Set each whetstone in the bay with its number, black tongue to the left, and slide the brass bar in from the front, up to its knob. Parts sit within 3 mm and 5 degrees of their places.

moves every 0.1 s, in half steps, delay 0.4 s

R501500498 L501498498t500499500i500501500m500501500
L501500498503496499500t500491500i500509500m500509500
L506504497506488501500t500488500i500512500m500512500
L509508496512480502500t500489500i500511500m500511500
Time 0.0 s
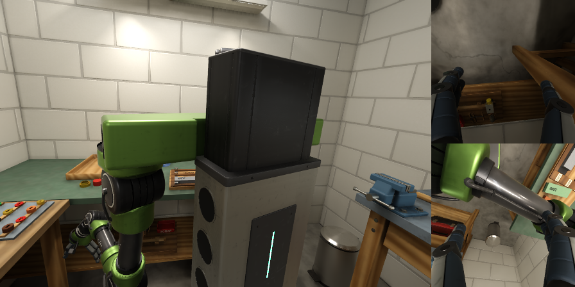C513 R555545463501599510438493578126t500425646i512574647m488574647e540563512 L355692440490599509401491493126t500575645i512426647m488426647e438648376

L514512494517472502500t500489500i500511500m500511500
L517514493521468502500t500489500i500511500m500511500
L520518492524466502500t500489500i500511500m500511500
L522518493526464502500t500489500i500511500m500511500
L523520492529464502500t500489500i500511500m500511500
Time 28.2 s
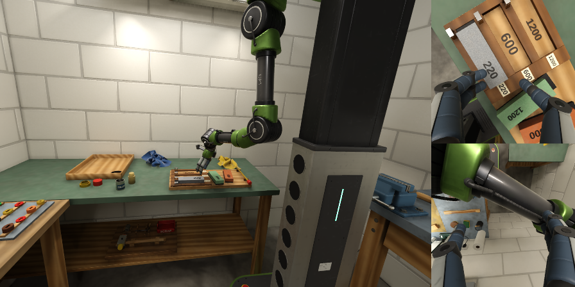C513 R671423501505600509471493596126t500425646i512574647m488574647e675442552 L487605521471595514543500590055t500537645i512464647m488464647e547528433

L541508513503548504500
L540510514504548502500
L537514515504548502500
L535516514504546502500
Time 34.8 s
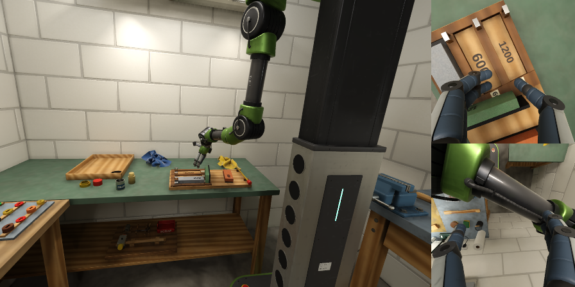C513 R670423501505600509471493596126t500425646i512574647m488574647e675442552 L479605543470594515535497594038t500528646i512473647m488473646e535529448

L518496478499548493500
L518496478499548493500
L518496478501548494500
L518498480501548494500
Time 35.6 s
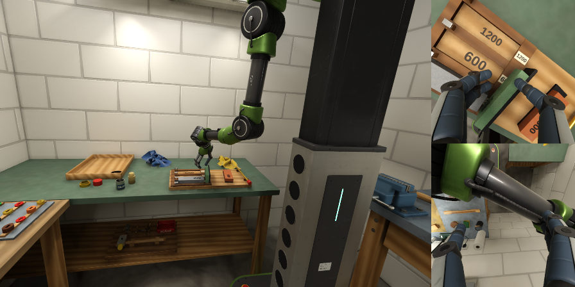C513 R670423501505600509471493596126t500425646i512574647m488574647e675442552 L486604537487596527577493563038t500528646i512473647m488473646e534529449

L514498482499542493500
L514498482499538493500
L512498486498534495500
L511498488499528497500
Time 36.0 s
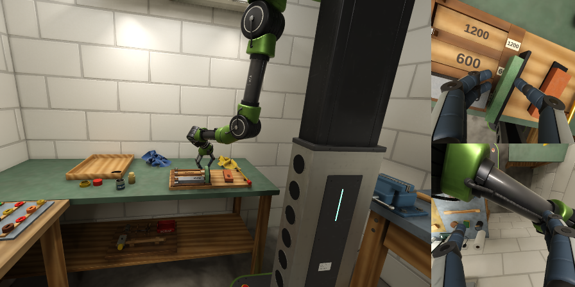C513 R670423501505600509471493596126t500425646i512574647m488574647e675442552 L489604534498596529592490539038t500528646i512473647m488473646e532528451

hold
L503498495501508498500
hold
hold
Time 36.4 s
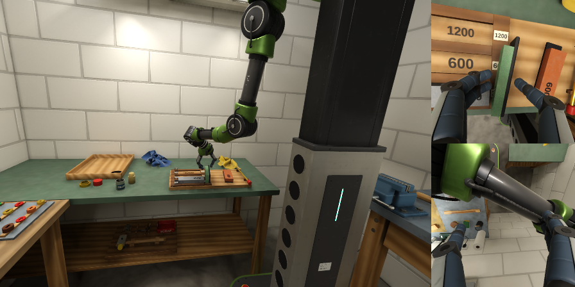C513 R670423501505600509471493596126t500425646i512574647m488574647e675442552 L492604531509596528598487516038t500528646i512473647m488473646e528528454

hold
L501516498
L503532499499500502500
L503542499
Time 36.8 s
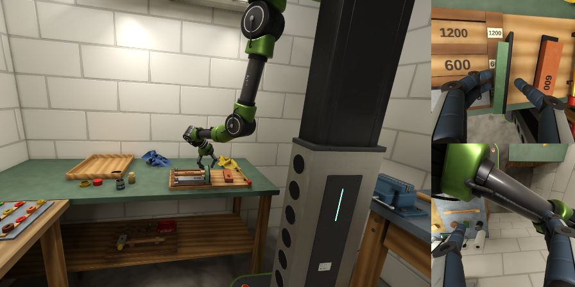C513 R670423501505600509471493596126t500425646i512574647m488574647e675442552 L493604530511596527599486508038t500528646i512473647m488473646e528528455

L503538499t500497500i500503500m500503500
L501526498t500495499
L499516497t500497500
L499506497t500494498i500504499m500504499
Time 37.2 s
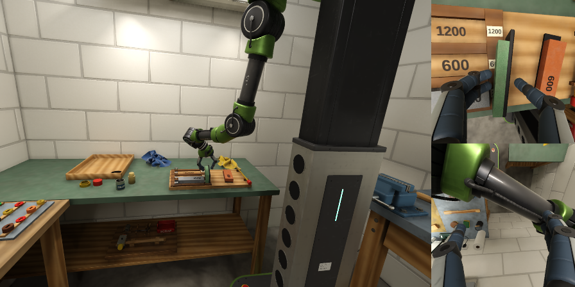C513 R670423501505599509471493596126t500425646i512574647m488574647e675442552 L493607530511596527599486508038t500528646i512473647m488473646e527528455

Lt500501500i500501500m500501500
Lt500501500
Li500504501m500504501
hold
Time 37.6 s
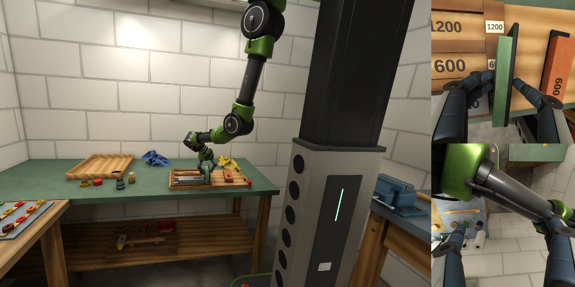C513 R670423501505600509471493596126t500425646i512574647m488574647e675442552 L493612530511596527599486508032t500524645i512475646m488476646e526527457

Li500505500m500505500
Li500506500m500501500
Lt500498500i500503499m500503499
Lt500490497i500508497m500509497
Lt500481493i500514494m500515494
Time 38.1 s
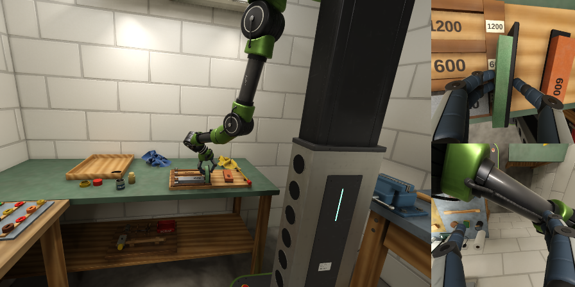C513 R670423501505599509471493596126t500425646i512574647m488574647e675442552 L493612530511596527599486508029t500525645i512479647m488479647e526527457

Lt500478491i500518493m500518493
Li500517493
Lt500479492m500518493
Li500518493
hold
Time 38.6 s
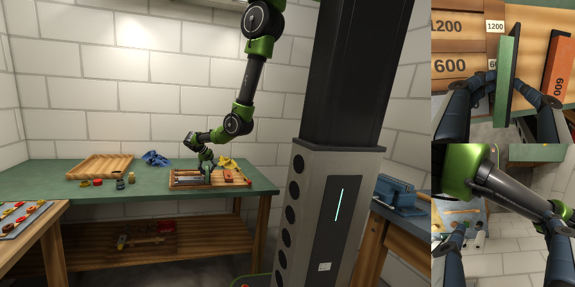C513 R670423501505600509471493596126t500425646i512574647m488574647e675442552 L493612530511596527599486508024t500523645i512482646m488481646e526527457

hold
L502494501500500504500
L505490503499498511500
L513488509497496523500
L518490517496494532500
L522494523497492539500
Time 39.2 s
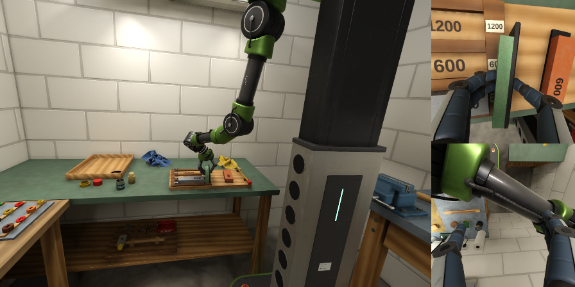C513 R670423501505599509471493596126t500425646i512574647m488574647e675442552 L493612530511596527599486508023t500521644i512482646m488481646e526527457

L522494530496492541500
L522498535495490543500
L521502536495490543500
L520506535495490543500
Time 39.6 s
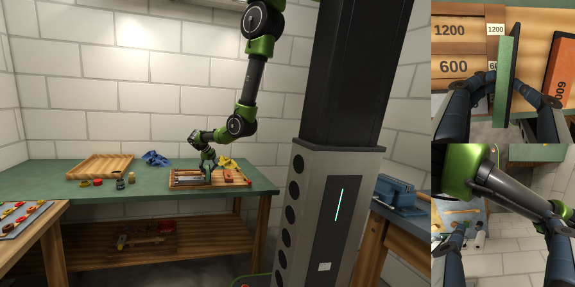C513 R670423501505600509471493596126t500425646i512574647m488574647e675442552 L495611532500597525599498510023t500521644i512482646m488481646e530528454

L520510531494492542500
L519512524494494542500
L517514516493496539500t500485494i500514495m500514495
L511508508497498528500t500495499i500505499m500505499
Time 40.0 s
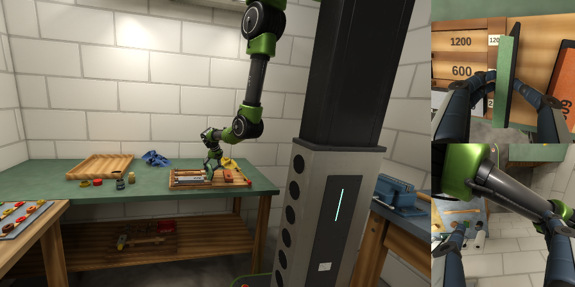C513 R671423501505599509471493596126t500425646i512574647m488574647e675442552 L498611538474594521596523515023t500521644i512482646m488481646e535529450

Lt500501500i500499500m500499500
Lt500502500i500498500m500498500
Lt500503500i500497500m500497500
Lt500503500i500496500m500496500
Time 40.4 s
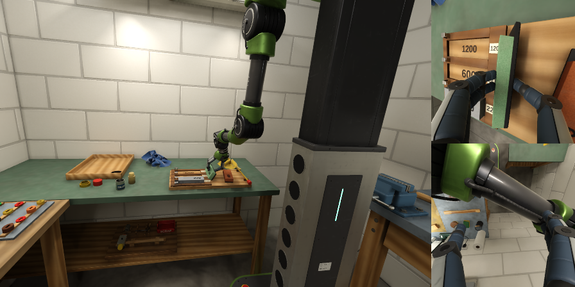C513 R670423501505600509471493596126t500425646i512574647m488574647e675442552 L500614542450585516586547518023t500522644i512482646m488482646e536529452

Lt500513500i500485500m500486500
Lt500516501i500485500m500486500
Lt500512501
Lt500506501
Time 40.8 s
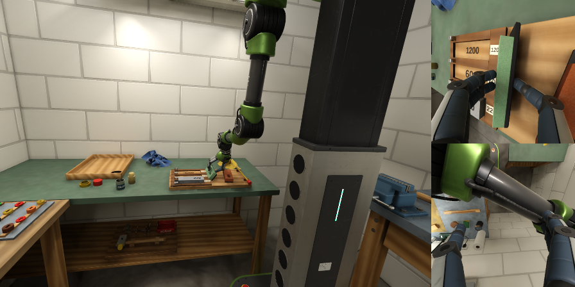C513 R671423501505600509471493596126t500425646i512574647m488574647e675442552 L501614543445582515583553518028t500525644i512480647m488480646e536529453

L501498498501500498500t500504500i500496500m500496500
L501502498502500488500
L503508499504500475500t500503500i500497500m500496500
L501512498505500464500t500502500
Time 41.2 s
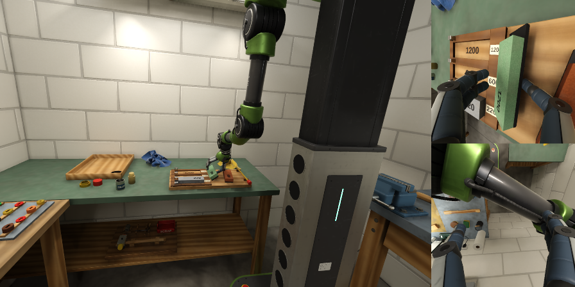C513 R671423501505600509471493596126t500425646i512574647m488574647e675442552 L501614543445582515583552518056t500540645i512466647m488467647e536529453

L501514498507502461500i500498500m500498500
L501514498508502459500t500499500
L501514498508500459500t500497500
L503510499508500464500t500495500
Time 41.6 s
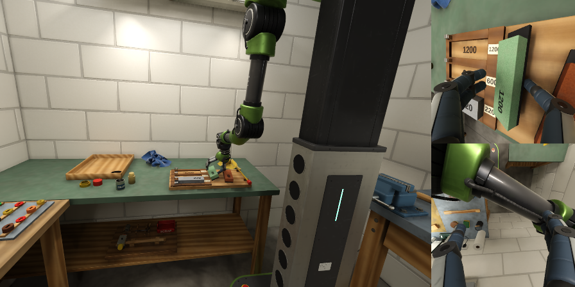C513 R671423501505600509471493596126t500425646i512574647m488574647e675442552 L501615543450585516586547518064t500544646i512463647m488463647e536529453

L502506501507500470500
L503504499505500482500
hold
hold
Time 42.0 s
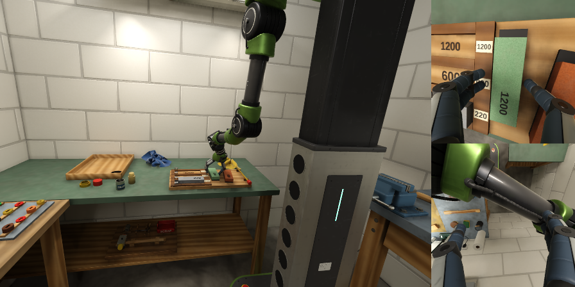C513 R670423501505600509471493596126t500425646i512574647m488574647e675442552 L502617543472594520595525519066t500545646i512461647m488461647e533528455

hold
hold
hold
L499498497502500488500t500498500i500502500m500502500
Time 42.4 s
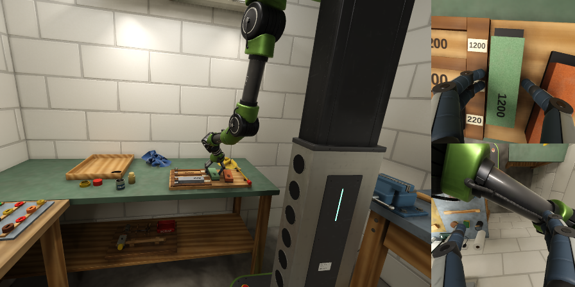C513 R670423501505600509471493596126t500425646i512574647m488574647e675442552 L503619543484596523597511520062t500541646i512461647m488461647e531528457

L496494498505500478500t500493499i500505499m500505499
L496494498505500478500t500495500i500505500m500505500
Lt500499500i500501500m500501500
Lt500492499i500507500m500507500
Lt500484496i500513498m500513498
hold
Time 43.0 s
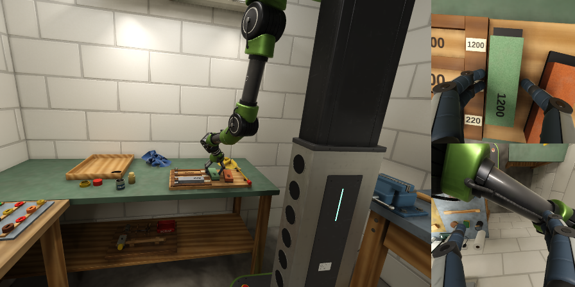C513 R671423501505600509471493596126t500425646i512574647m488574647e675442552 L503618543490597524598505520059t500539646i512463647m488463646e530528458

Lt500481495i500515497m500515497
Lt500479494i500517496m500516496
Lt500477493i500519495m500519495
hold
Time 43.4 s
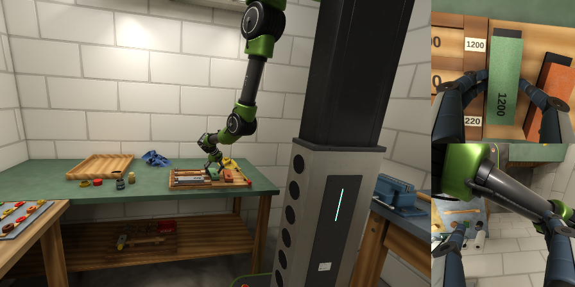C513 R670423501505600509471493596126t500425646i512574647m488574647e675442552 L503618543495597525598500520046t500532645i512469646m488469646e529527459

hold
L499488497m500518496
L496476498500498500500
L491466500501490498500
L483462502501480498500
L474460502501468498500
L466460504499462497500
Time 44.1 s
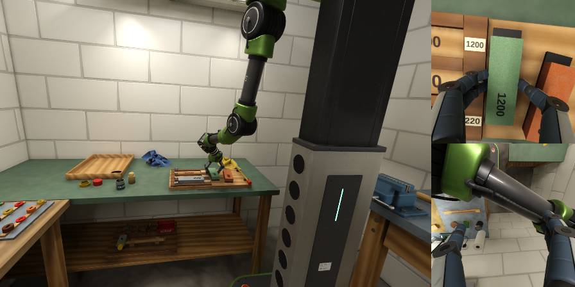C513 R670423501505600509471493596126t500425646i512574647m488574647e675442552 L503617543495597525598500520044t500531644i512470646m488470646e529527459

L461464504499456497500
L460470506499454497500
L460476506498452499500
L458480507498452499500
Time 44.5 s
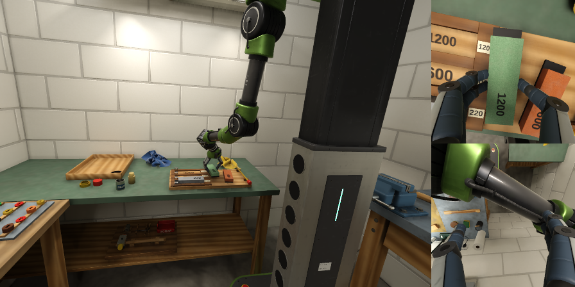C513 R670423501505600509471493596126t500425646i512574647m488574647e675442552 L500611544492597524595499532044t500531644i512470646m488470646e531528456

L458484507501452498500
L458486507501452498500
L460488506501452498500
L460490506499452497500
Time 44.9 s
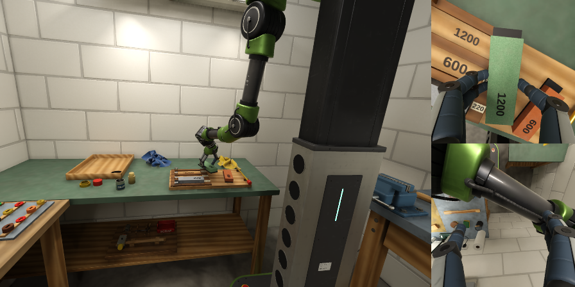C513 R670423501505600509471493596126t500425646i512574647m488574647e675442552 L493607545488597520582498557044t500531644i512470646m488470646e531528455

L460492506499452497500
L460494506499452497500
L460494506500452500500
L459494505500454500500
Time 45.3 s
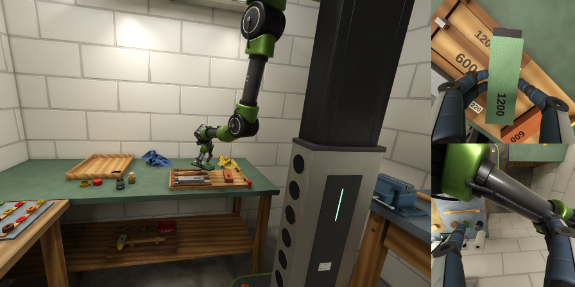C513 R670423501505600509471493596126t500425646i512574647m488574647e675442552 L485605547484597516562497578044t500531644i512470646m488470646e531528455

L457496504500454500500
L455500503499452497500
L455506503499452497500
L457510504499452497500
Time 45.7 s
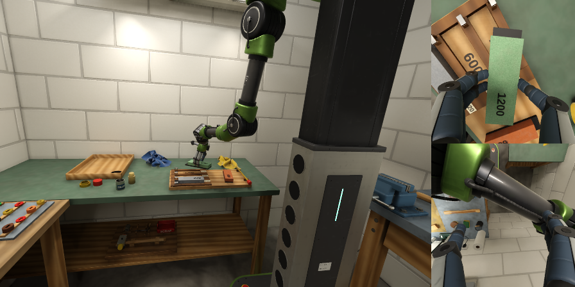C513 R670423501505600509471493596126t500425646i512574647m488574647e675442552 L478605548481598510537497593044t500531644i512470646m488470646e530528457

L460518503500452500500
L462524507500454500500
L470530509500462500500
L476532510501474498500
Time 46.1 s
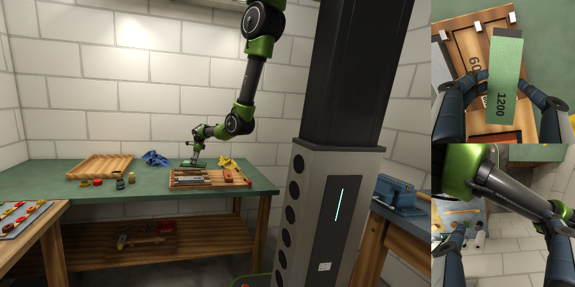C513 R670423501505600509471493596126t500425646i512574647m488574647e675442552 L470606549481598504509497600044t500531644i512470646m488470646e527527460

L487522507500486500500
L494510503500494500500
L498498499
hold
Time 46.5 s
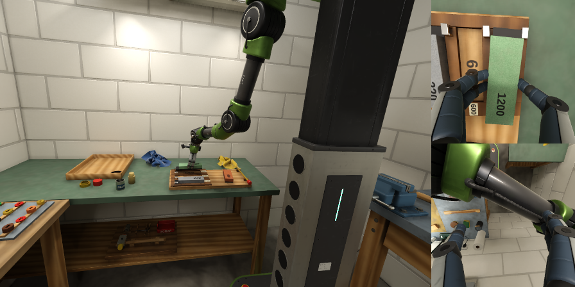C513 R670423501505599509471493596126t500425646i512574647m488574647e675442552 L464611550481598499483498599044t500531644i512470646m488470646e524525466

hold
hold
hold
L503496499
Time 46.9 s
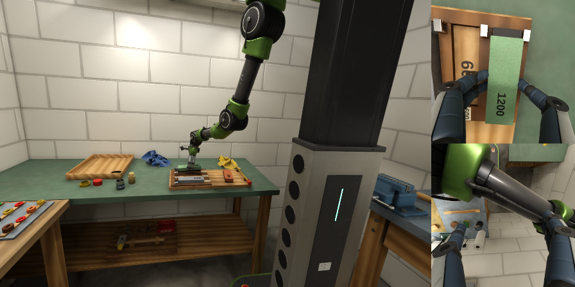C513 R670423501505600509471493596126t500425646i512574647m488574647e675441552 L463613551482598498479498598044t500531644i512470646m488470646e521524469

hold
hold
hold
L501502498501500498500
L501508498
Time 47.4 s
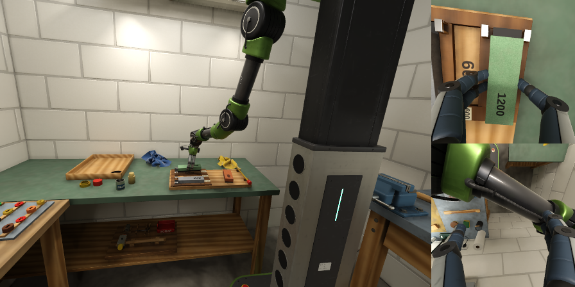C513 R670423501505599509471493596126t500425646i512574647m488574647e675442552 L463613551482598498479498598044t500531644i512470646m488470646e521524469

L500510496
L499508493
L498506492499500502500
L497506494498500504500
L496508498496500507500
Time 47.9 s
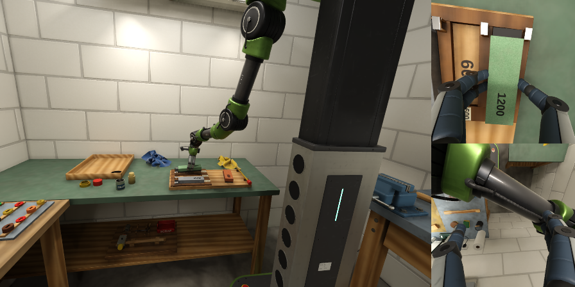C513 R670423501505599509471493596126t500425646i512574647m488574647e675442552 L463614551482598498479498598044t500531644i512470646m488470646e521524469

L501510498495500509500
L504508500495500509500
L504506500496500507500
L504502500
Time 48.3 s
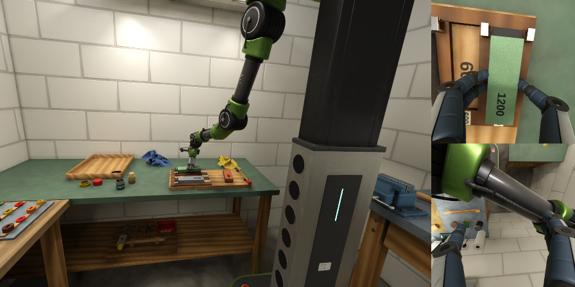C513 R670423501505600509471493596126t500425646i512574647m488574647e675442552 L463616550481598498479498598044t500531644i512470646m488470646e521524469

hold
hold
hold
L501500498t500483496i500514497m500514497
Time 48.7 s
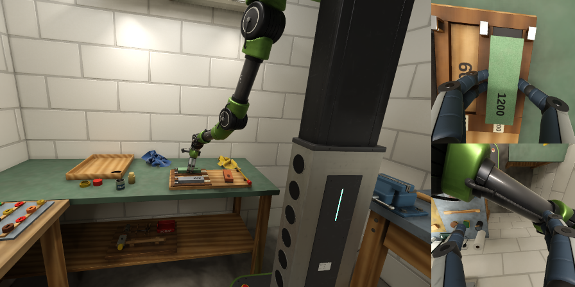C513 R670423501505600509471493596126t500425646i512574647m488574647e675441552 L463618551476597495480500598044t500531644i512470646m488470646e521523471

Lt500494499i500505499m500505499
Lt500501500i500499500m500499500
Lt500502500i500498500m500498500
Lt500503500i500497500m500497500
hold
Lt500501500
L499490497m500498500
L502478496
